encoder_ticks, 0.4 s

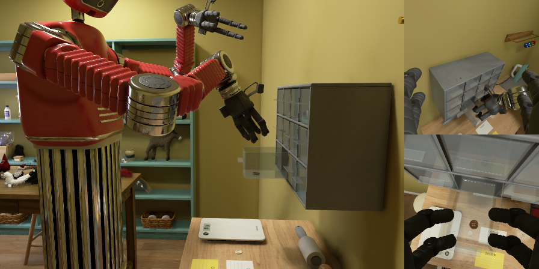R joints 66 27 -66 108 -134 92 -33, 560 -62 357, 50 11 -86, 21 -98 0, 39, tips 18 -28 131, 18 28 131, -18 28 131, -18 -28 131. L joints 73 52 -27 129 -103 71 -53, 476 142 715, 70 -64 -30, -64 -76 14, 126, tips 18 74 147, 18 -74 147, -18 -74 147, -18 74 147. Torso joints 685. Camera 463 -992 492, -7 99 -13, 100 7 0
2794,2360,1300,3282,518,3090,1669,39,18,-28,131,18,28,131,-18,28,131,-18,-28,131,2874,2640,1739,3512,878,2856,1441,126,18,74,147,18,-74,147,-18,-74,147,-18,74,147,685

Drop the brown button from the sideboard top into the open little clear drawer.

2785,2405,1333,3453,552,3192,1749,40,18,-28,131,18,28,131,-18,28,131,-18,-28,131,2873,2640,1739,3512,878,2855,1441,126,18,74,147,18,-74,147,-18,-74,147,-18,74,147,686
